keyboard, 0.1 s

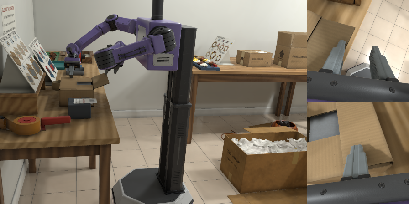R -471 467 1836, 12 60 -79, -99 0 -15, 0. L -235 434 1859, -31 76 57, 88 0 48, 47. Base. Camera 589, 2 31 95, 100 -6 0

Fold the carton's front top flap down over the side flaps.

L> x3
